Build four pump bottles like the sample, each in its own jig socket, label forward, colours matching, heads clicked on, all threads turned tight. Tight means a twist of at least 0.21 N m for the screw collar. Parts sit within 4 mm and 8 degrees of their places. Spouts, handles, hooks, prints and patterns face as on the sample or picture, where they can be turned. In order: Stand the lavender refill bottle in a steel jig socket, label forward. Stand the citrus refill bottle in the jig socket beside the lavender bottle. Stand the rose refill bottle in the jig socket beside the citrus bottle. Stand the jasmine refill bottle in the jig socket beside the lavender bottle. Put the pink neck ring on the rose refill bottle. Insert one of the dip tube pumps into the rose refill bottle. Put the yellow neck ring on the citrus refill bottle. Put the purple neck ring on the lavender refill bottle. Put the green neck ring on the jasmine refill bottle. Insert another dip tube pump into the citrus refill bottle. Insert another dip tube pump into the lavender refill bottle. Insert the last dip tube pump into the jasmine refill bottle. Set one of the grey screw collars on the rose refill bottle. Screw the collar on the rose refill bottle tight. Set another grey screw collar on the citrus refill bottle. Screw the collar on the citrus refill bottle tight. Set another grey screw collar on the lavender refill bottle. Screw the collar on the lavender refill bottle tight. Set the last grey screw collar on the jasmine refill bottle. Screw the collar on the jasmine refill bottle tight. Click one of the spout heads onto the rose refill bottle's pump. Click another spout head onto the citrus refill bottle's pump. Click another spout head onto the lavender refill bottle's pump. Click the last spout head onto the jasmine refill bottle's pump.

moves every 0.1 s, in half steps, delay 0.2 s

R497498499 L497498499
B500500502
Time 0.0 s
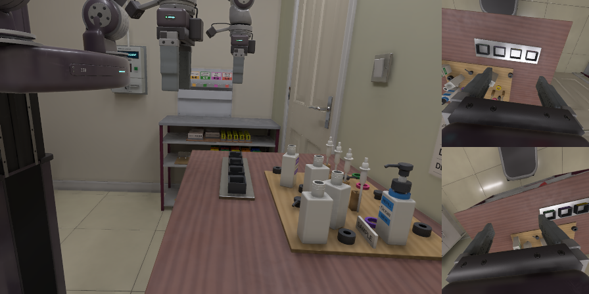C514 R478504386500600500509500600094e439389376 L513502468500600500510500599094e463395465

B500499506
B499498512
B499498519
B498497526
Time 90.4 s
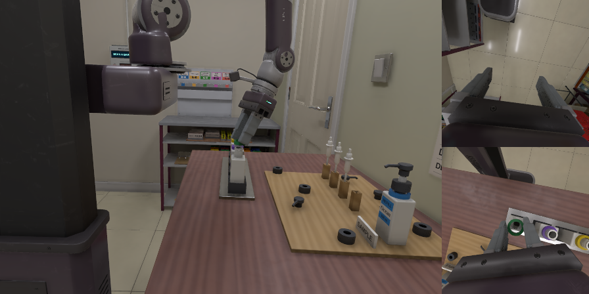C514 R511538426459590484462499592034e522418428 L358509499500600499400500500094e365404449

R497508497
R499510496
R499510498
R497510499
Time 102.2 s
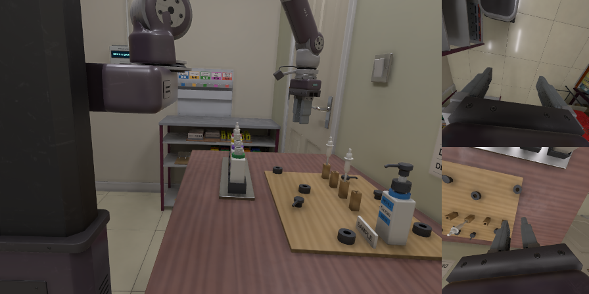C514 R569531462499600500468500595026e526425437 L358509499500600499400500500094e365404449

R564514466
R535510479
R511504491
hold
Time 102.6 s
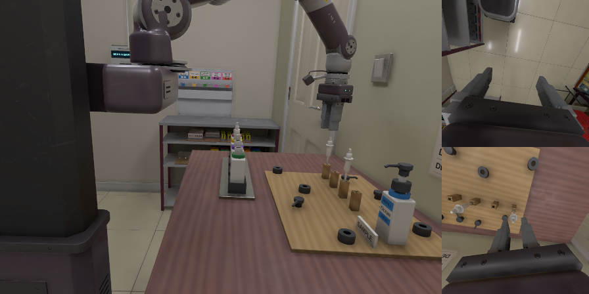C514 R584533455499600500468500595026e533433432 L358509499500600499400500500094e365404449

hold
hold
R499512498
R499526498
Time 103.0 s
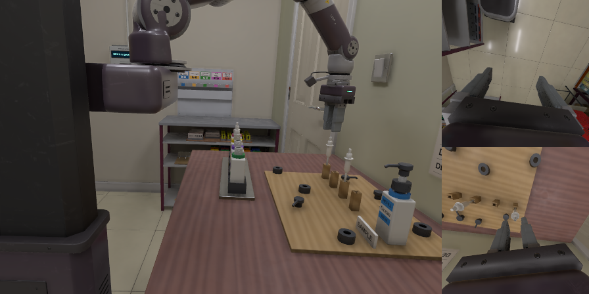C514 R584534455500600500468500595026e534433432 L358509499500600499400500500094e365404449

R499532498
R499532498
R497526499
R497520497
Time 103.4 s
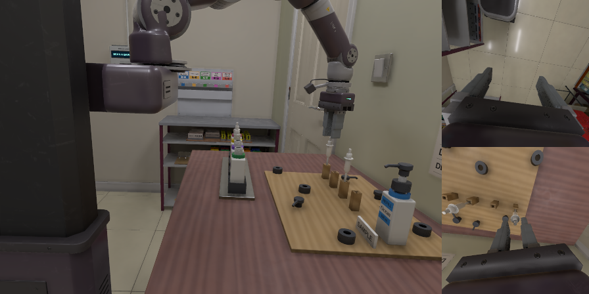C514 R584541455500600500468500595026e535438433 L358509499500600499400500500094e365404449

R499512498
R499506498
R497502499
hold
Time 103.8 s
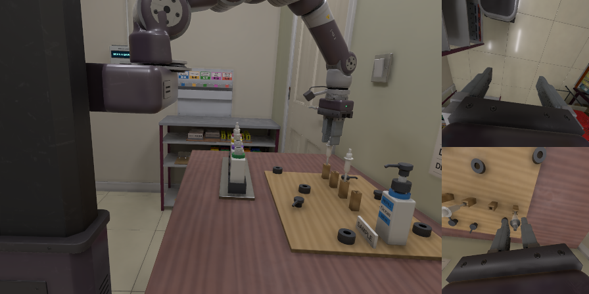C514 R584544455500600500468500595026e536441433 L358509499500600499400500500094e365404449

hold
R497496497500500500482
hold
hold
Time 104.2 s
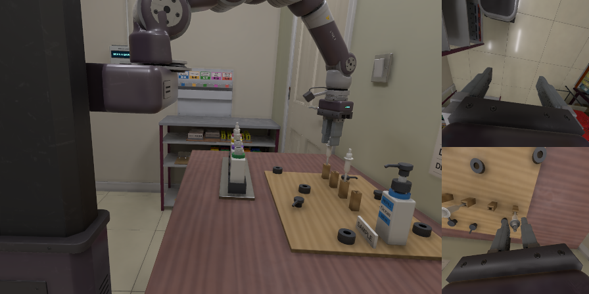C514 R584544455500600500468500595014e536441433 L358509499500600499400500500094e365404449

R499498498
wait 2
R497478499
R497456499
R497440497
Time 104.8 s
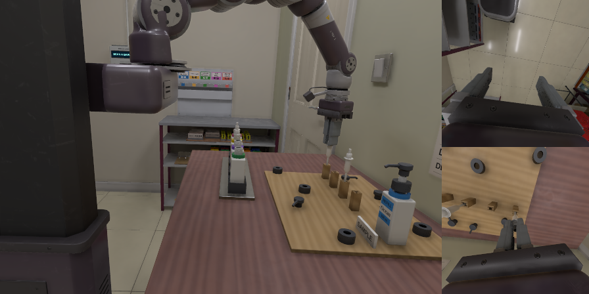C514 R584543455500600500468500595012e536440433 L358509499500600499400500500094e365404449

R494436496
R476442494
R450452494
R420456494
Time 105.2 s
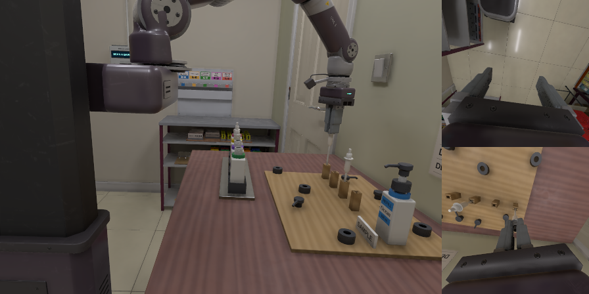C514 R583532454501600500468500595012e532430432 L358509499500600499400500500094e365404449

R395456491
R383458487
R378462487
R381466488
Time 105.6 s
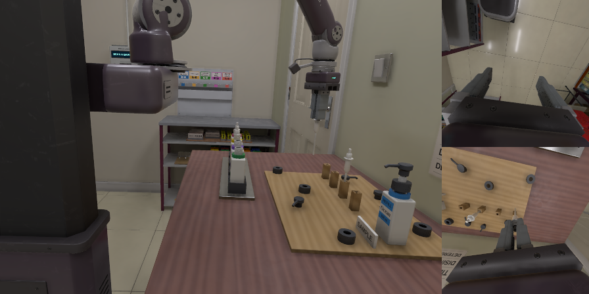C514 R562521452501600500468500595012e519413430 L358509499500600499400500500094e365404449

R381466488
R381468488
R380470486501500502500
R387474487
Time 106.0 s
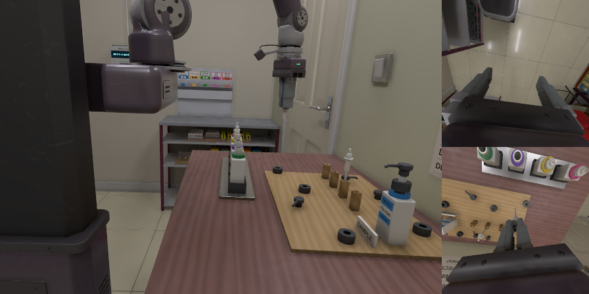C514 R537514450501600500468501595012e502401427 L358509499500600499400500500094e365404449

R398480487
R421490491
R448498493
R475500497
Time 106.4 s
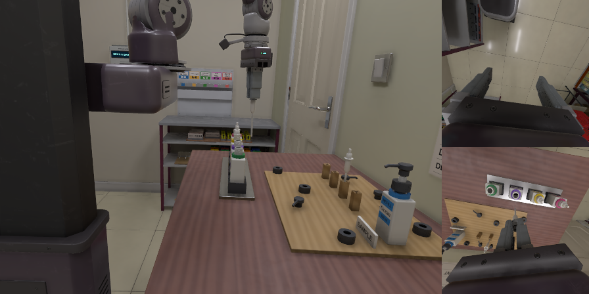C514 R518510448502600500468500595012e488394422 L358509499500600499400500500094e365404449

R493500499501500502500
hold
hold
hold
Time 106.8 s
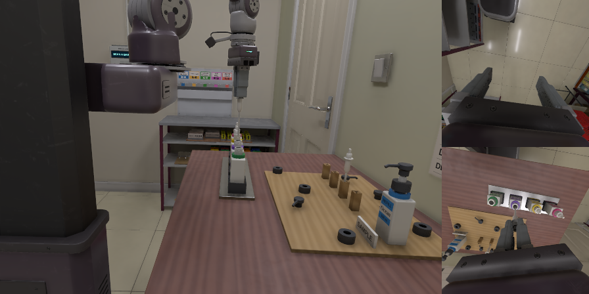C514 R513510447500600500468500595012e486394422 L358509499500600499400500500094e365404449

hold
R499522498
R499548498
R501568497
R502576499
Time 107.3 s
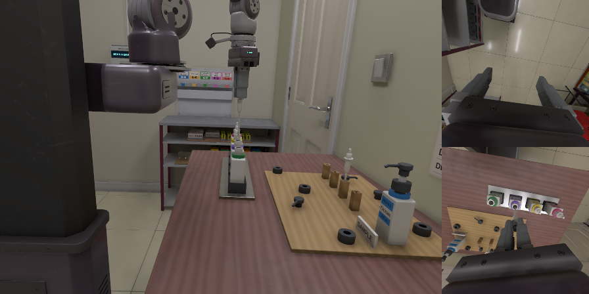C514 R513516447500600500468500595012e490396425 L358509499500600499400500500094e365404449

R499574498
R499564498
R499550496
R499542496
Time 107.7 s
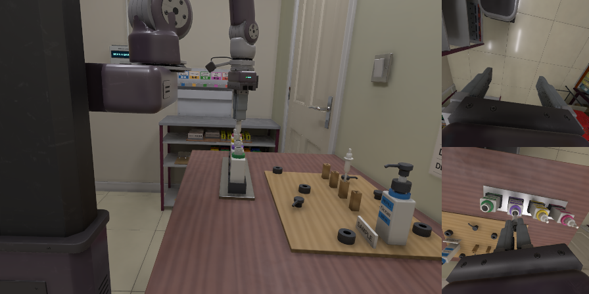C514 R513531447500600500468500595012e500406435 L358509499500600499400500500094e365404449

R499534496
R499526498
R499516498
R499506498
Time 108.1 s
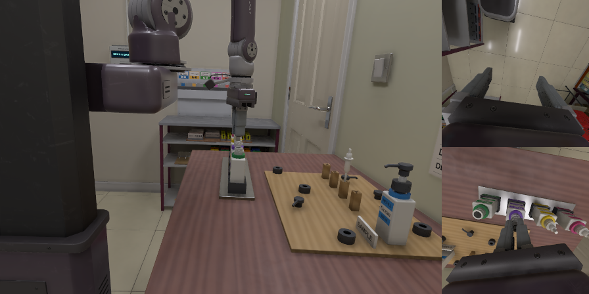C514 R513539447500600500468500595012e505413439 L358509499500600499400500500094e365404449

R499502498
hold
R497498499
hold
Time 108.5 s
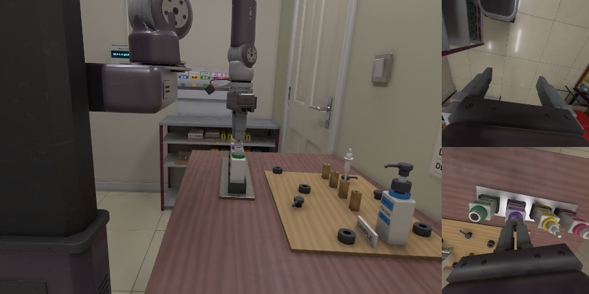C514 R513541447500600500468500595012e506414440 L358509499500600499400500500094e365404449

R499498498500500500514
hold
hold
hold
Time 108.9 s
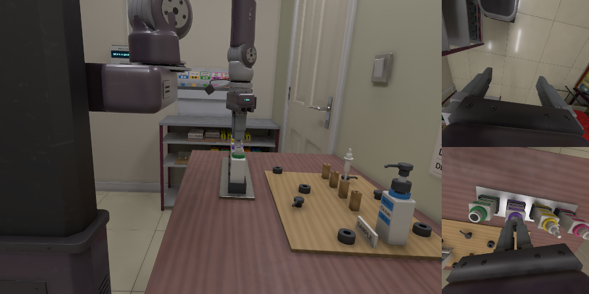C514 R513541447500600500468500595026e506414440 L358509499500600499400500500094e365404449

R499494498
R501476497
R507458495
R530446484
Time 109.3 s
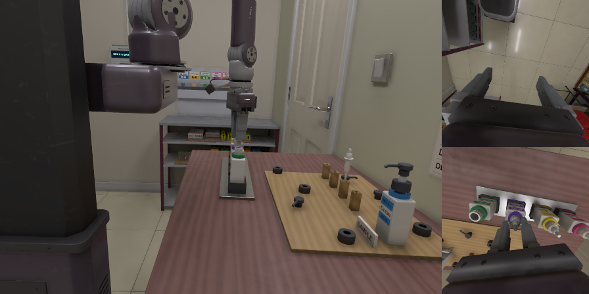C514 R513539447500600500468500595026e505412438 L358509499500600499400500500094e365404449

R556442473
R583454464
R603470456
R612484453
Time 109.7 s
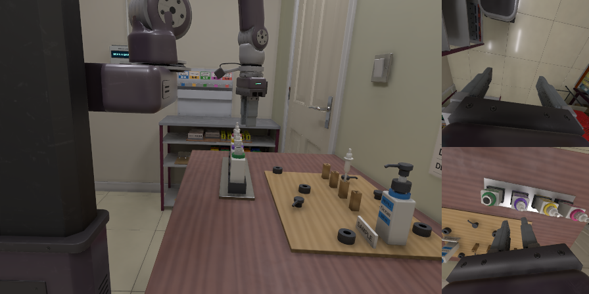C514 R524528443500600501468499595026e504405428 L358509499500600499400500500094e365404449

R614494450
R614502450
R612506451
R612512451
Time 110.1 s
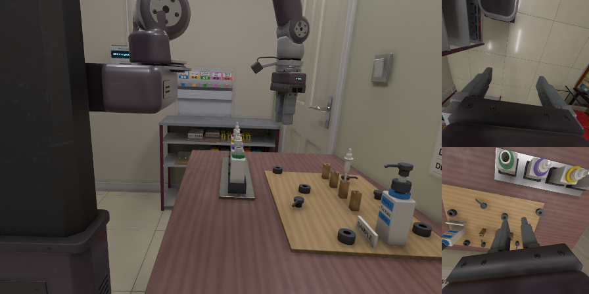C514 R552526432499600501468499595026e515409420 L358509499500600499400500500094e365404449

R610516451
R602520454
R591520459
R565520469
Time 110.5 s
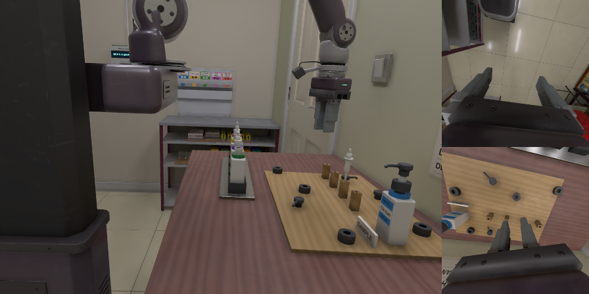C514 R575530423499600501468499595026e528419415 L358509499500600499400500500094e365404449

R542518481
R520510490499500498500
R505502496
hold
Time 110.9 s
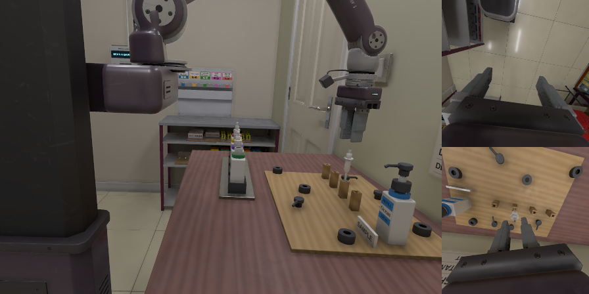C514 R583534419499600500468499595026e534427412 L358509499500600499400500500094e365404449

hold
R497512499
R499526498
R499532498
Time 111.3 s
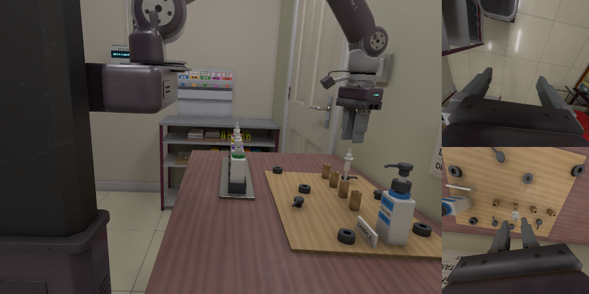C514 R583535419500600500468500595026e534427412 L358509499500600499400500500094e365404449

R497532499
R497528499
R497520499
R497512499
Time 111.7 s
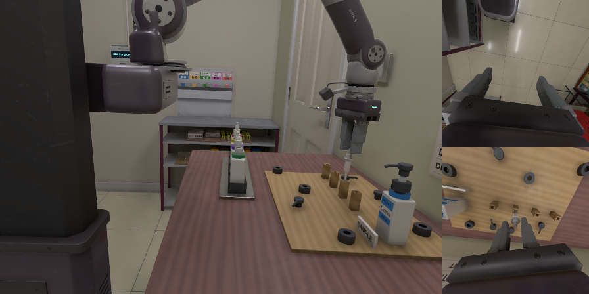C514 R583542419500600500468500595026e537432413 L358509499500600499400500500094e365404449

R497508499
hold
hold
R499496498500500500482
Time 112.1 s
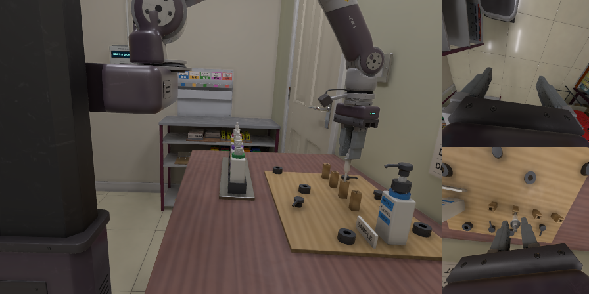C514 R583544420500600500468500595026e537434413 L358509499500600499400500500094e365404449

hold
hold
hold
R497498499
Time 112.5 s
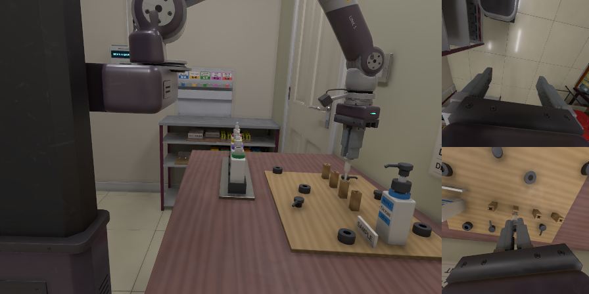C514 R583544420500600500468500595012e538434413 L358509499500600499400500500094e365404449

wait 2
R497478499
R499456498
R497442499
R493438499
R475444502
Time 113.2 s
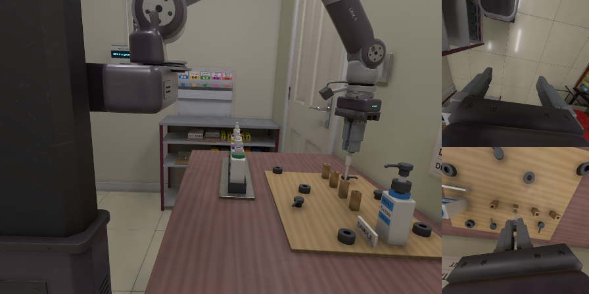C514 R583537420500600500468500595012e535429413 L358509499500600499400500500094e365404449

R451452502
R421456506
R396456510
R383458510
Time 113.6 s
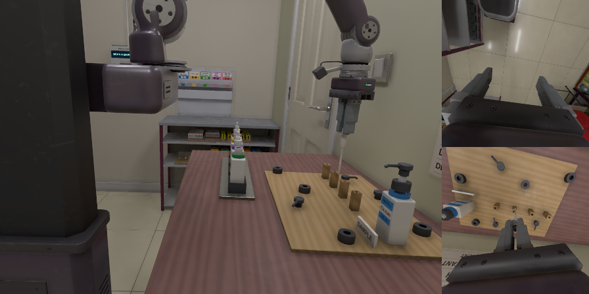C514 R573526420500600500468500595012e526417413 L358509499500600499400500500094e365404449

R382462511
R382466511
R382468511
R379468510
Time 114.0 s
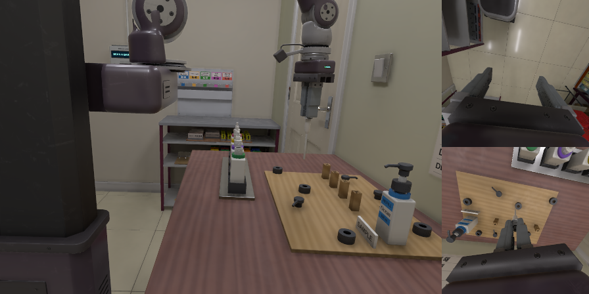C514 R546517423501600500468500595012e509403413 L358509499500600499400500500094e365404449

R379470510
R388476511e421466497
R400482508e431474495
R424490505e449484492
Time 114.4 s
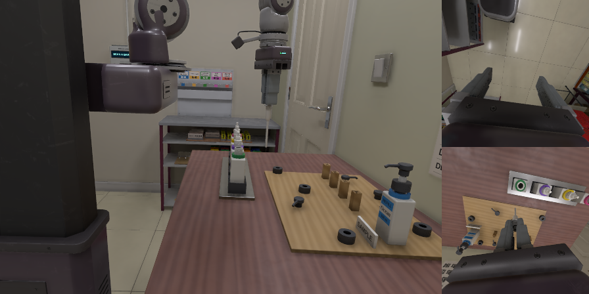C514 R521511425501600500468500595012e490394413 L358509499500600499400500500094e365403449

R451498502
R477500501
R494500500
R500500500500500500500
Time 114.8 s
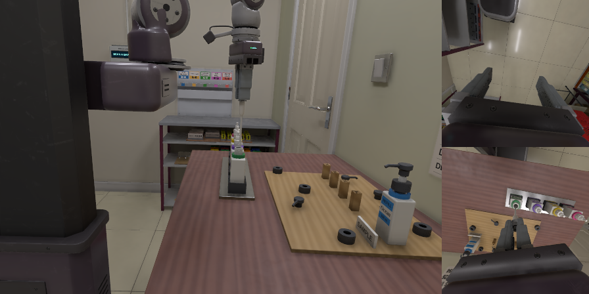C514 R512510426500600500468500595012e482391411 L358509499500600499400500500094e365403450

hold
hold
R497522499
R499548498
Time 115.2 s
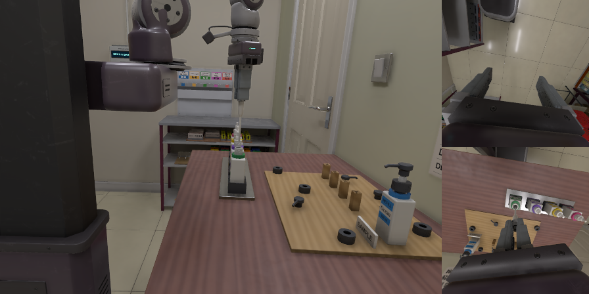C514 R512510426500600500468500595012e482392412 L358509499500600499400500500094e365403450

R502568499e561540529
R502578499e564552530 Le500504496
R499574498e558554526 Le499500498
R499560498e550548523 Le501496502
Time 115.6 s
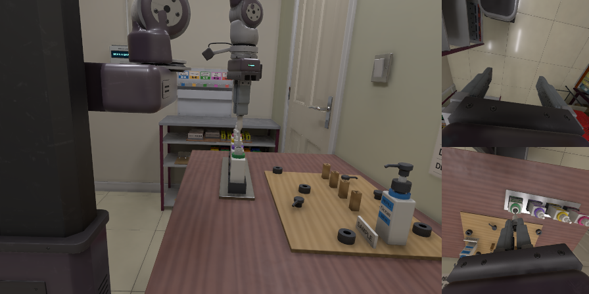C514 R512524426500600500468500595012e495400417 L358509499500600500400500500094e365404449

R499550498e540542518 Le501496502
R499542498e527540513 Le501496502
R499534498e510534504 Le501496502
R499526498e500528500 Le501496502
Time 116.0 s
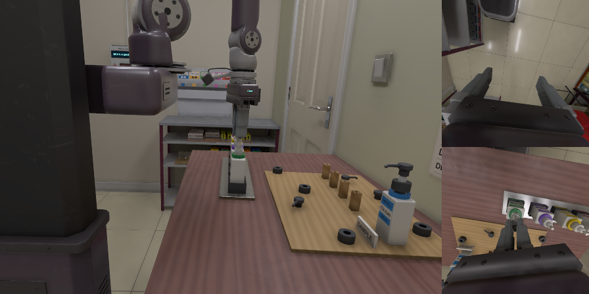C514 R512536426500600500468500595012e504410422 L358509499500600500400500500094e365403449

R497516499e497518499 Le501496502
R499506498e497508499
hold
hold
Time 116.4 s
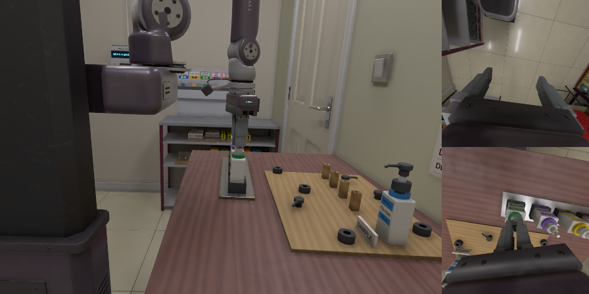C514 R512540426500600500468500595012e504414422 L358509499500600500400500500094e365403450

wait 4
R499500498
hold
hold
hold
R499498498500500500514e491502495 Le498500501
hold
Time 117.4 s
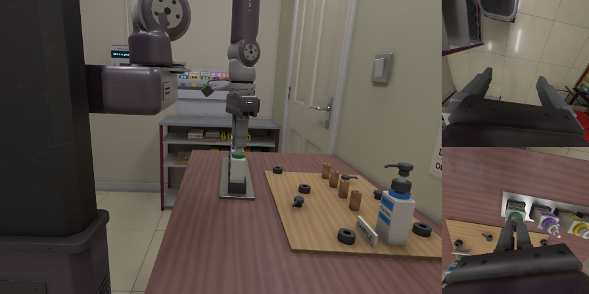C514 R512541426500600500468500595012e504414422 L358509499500600499400500500094e365403450

hold
hold
R504492500500496500500
R512480504500488500500
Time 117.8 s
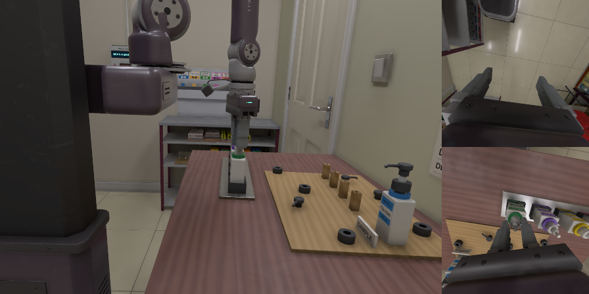C514 R512540426500600500468500595026e503414421 L358509499500600499400500500094e365403450

R535484516500470500500e500494500
R570500534500444500500e522516513 Le501500497
R593518553500424500500
R599530570500416500500
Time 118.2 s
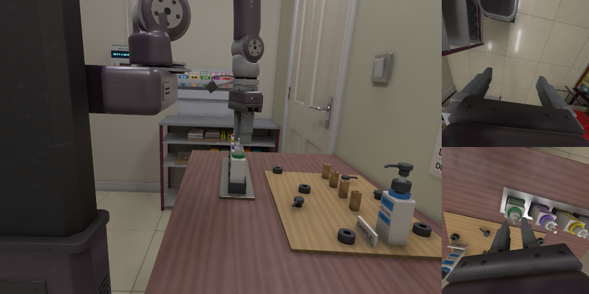C514 R518538429500600500452500588026e504414422 L358509499500600499400500500094e365403450

R591540582500412500518
R580548591502410499500
R563554593502412499500
R549558590501416497500
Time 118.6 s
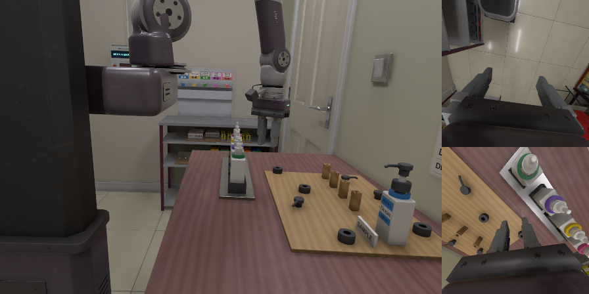C514 R538546445499600499410499543044e516426433 L358509499500600499400500500094e365403450

R533556571503430497500
R517550543504450499500
R507534519504470499500
R501514504501488497500
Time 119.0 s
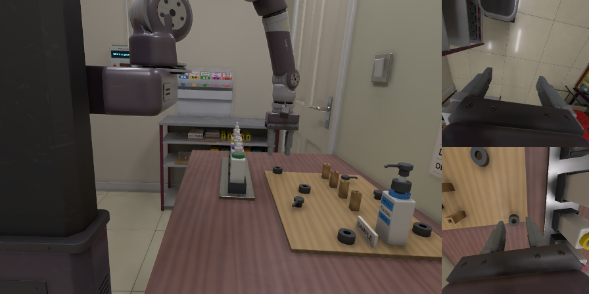C514 R548558462499600499401499487044e521441443 L358509499500600499400500500094e365403450

hold
hold
R497498499502500499500
hold
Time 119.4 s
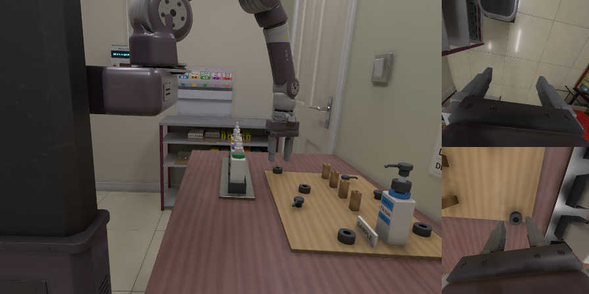C514 R548562464500600499402500478044e521443443 L358509499500600499400500500094e365403450

hold
hold
R499510498
R499522498
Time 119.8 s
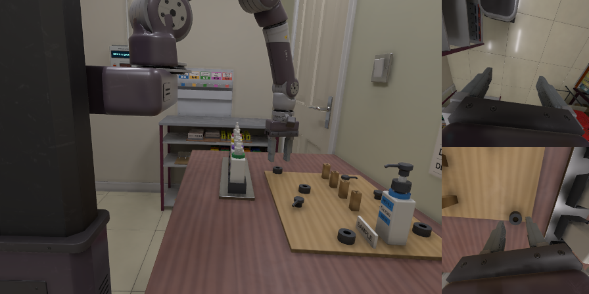C514 R548562464500600500402500478044e521443443 L358509499500600499400500500094e365403450

R497530499
R497532499
R499526498
R499518498
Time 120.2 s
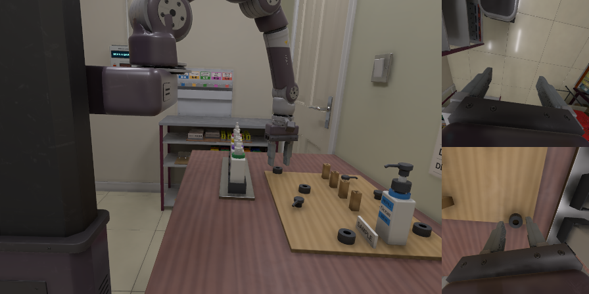C514 R548567464500600500402500478044e523448444 L358509499500600499400500500094e365403450

R497510499
R497506499
hold
hold
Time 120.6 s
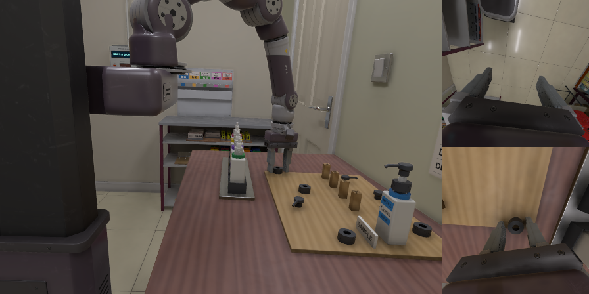C514 R548571464500600500402500478044e523451445 L358509499500600499400500500094e365403450

R499498498500500500460
R499498498500500500460
R499498498500500500460
R499496498500500500490
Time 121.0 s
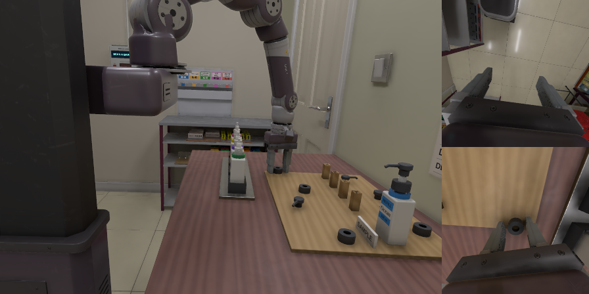C514 R548572464500600500402500478029e524452445 L358509499500600499400500500094e365403450

R497496499500500500490
R497498499500500500490
hold
hold
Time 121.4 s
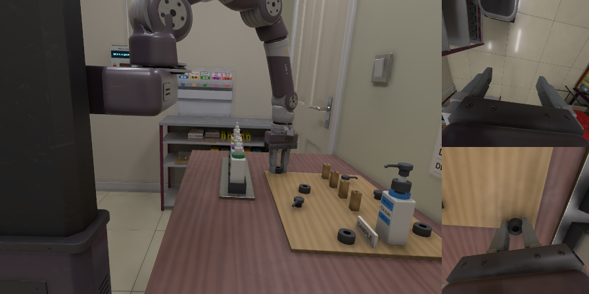C514 R548572464499600500402499478029e523452445 L358509499500600499400500500094e365403450

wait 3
R497474499500486500500
R496448500500468500500
R489424504500440500500
R479406513500414500500
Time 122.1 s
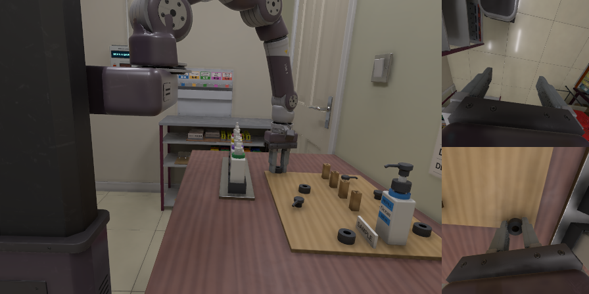C514 R548568464500600500404500471029e522447444 L358509499500600499400500500094e365403450

R466402522500400500500
R455406533500394500500
R444418542498396501500
R435428548499396503500
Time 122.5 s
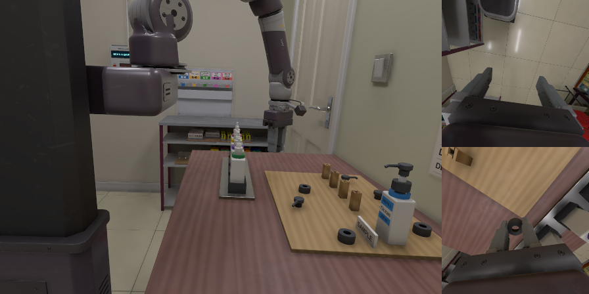C514 R542547469501600500449501414029e513430444 L358509499500600499400500500094e365403450

R429438554499394503500
R424448559501396502500
R424462557501402502500
R428476553501412502500
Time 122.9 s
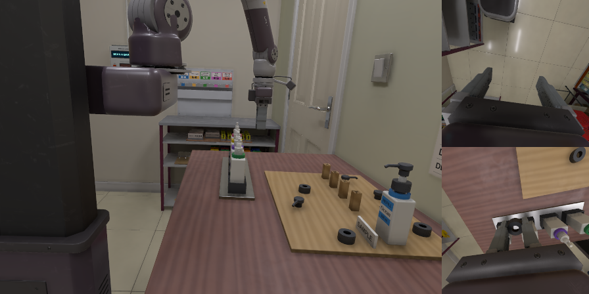C514 R529535479501600500515500401029e501420447 L358509499500600499400500500094e365403450

R446492541501432502500
R464502528501454502500
R483502511501476502500
R494500502
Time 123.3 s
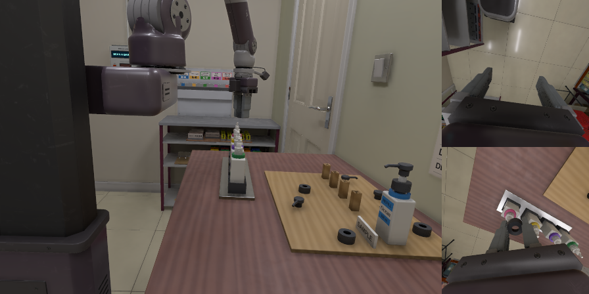C514 R515531489500600500569500428029e494419451 L358509499500600499400500500094e365403450

hold
hold
R499516498
R499534498
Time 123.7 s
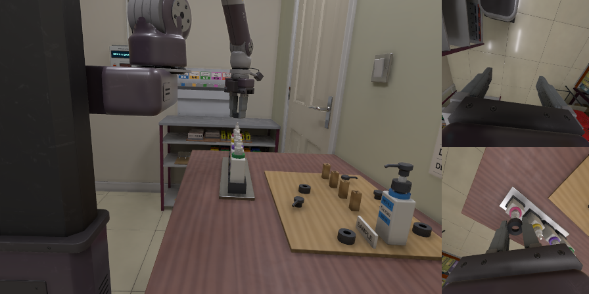C514 R515531490500600500572500430029e494420452 L358509499500600499400500500094e365403450

R499540498
R499536498
R499524498
R499514498
